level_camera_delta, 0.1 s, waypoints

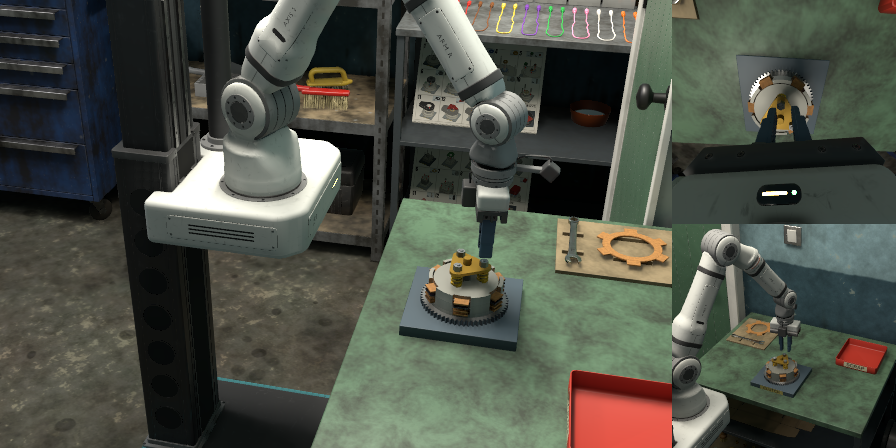R 247 753 1273, 0 100 0, -9 0 -100, 20. Base. Camera 890, 0 49 87, 100 -1 0

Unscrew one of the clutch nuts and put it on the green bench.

R501527505500500500500 B499500500
